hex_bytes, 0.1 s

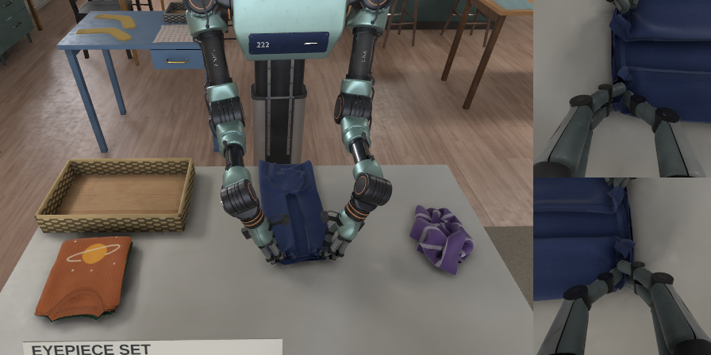R 32 850 647, 41 91 -3, 8 -7 -99, 0, tips 0 -8 145, 12 2 147, -12 6 147. L 166 850 660, -40 91 -10, -8 8 99, 0, tips 0 7 146, 12 -3 147, -12 -7 147. Base. Camera 872, 0 66 75, 100 0 0

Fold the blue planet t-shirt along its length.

8157DE7D37EE8157F9FFF80080080080080080080080080081381E7DA811815807FFF800800800800800800800800800800800800
